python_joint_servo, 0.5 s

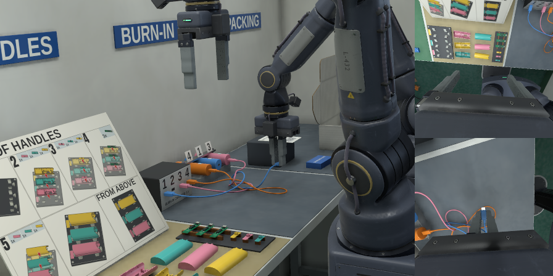R joints -35 31 -44 110 0 45 94, 424 -232 77, -1 -2 -100, -99 14 0, 11. L joints -17 -1 0 87 -19 99 15, 353 240 360, 0 0 -100, 0 -100 0, 110. Torso joints 468. Base. Camera -199 1194 488, 50 -84 -21, -87 -49 -6
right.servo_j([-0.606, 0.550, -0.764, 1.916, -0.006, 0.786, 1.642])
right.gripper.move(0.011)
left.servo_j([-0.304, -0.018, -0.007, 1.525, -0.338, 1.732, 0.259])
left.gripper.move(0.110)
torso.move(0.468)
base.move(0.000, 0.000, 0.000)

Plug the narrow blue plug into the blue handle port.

right.servo_j([-0.393, 0.597, -0.547, 1.731, -0.104, 0.841, 1.048])
right.gripper.move(0.000)
